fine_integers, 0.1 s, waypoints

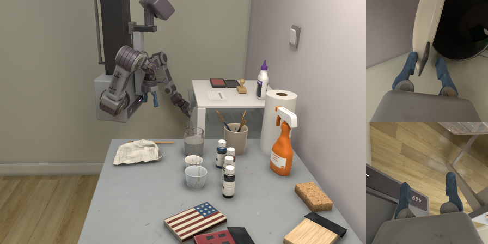R 173 -54 805, 0 0 -100, 82 -57 0, 72. L 330 479 529, 70 11 -70, -71 13 -69, 37. Base. Camera 598 -1579 1381, -15 91 -40, 98 18 2
17295,-5386,80470,-27871,-14496,20,7200,32972,47943,52925,-16353,17870,-5577,3666,0,0,0

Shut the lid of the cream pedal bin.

17331,-5390,80539,-27844,-14430,-10,7200,29098,48911,48424,-16174,17486,-5751,3666,13,-18,1
